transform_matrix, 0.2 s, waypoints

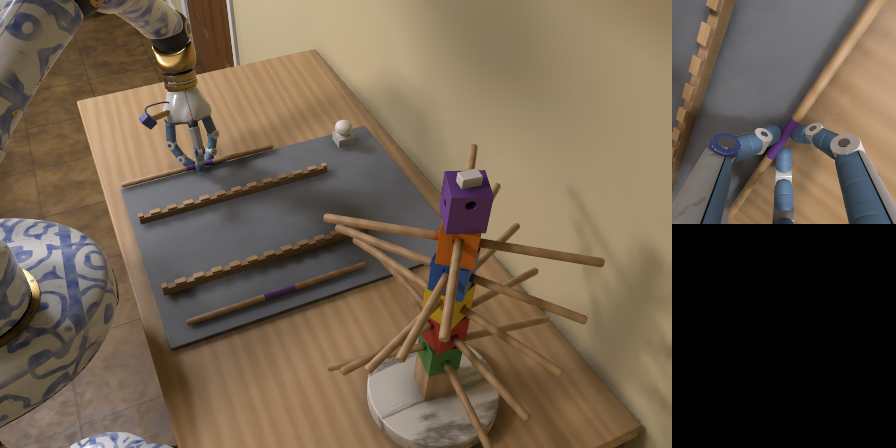R 423 358 21, 0 -28 -96, -2 96 -28, 16, tips 0 -12 147, 13 9 146, -17 10 147. Base. Camera 284 -680 807, 28 67 -68, 92 -38 0
matrix: -1.000 -0.020 -0.001 0.423 -0.019 0.960 -0.280 0.358 0.006 -0.280 -0.960 0.021; gripper: 0.016; thumb: 0.000 -0.012 0.147; index: 0.013 0.009 0.146; middle: -0.017 0.010 0.147
base: 0.000 0.000 0.000

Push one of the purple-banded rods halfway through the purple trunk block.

matrix: -1.000 -0.020 0.000 0.424 -0.019 0.962 -0.272 0.350 0.005 -0.272 -0.962 0.040; gripper: 0.012; thumb: 0.000 -0.011 0.147; index: 0.012 0.008 0.146; middle: -0.013 0.009 0.146
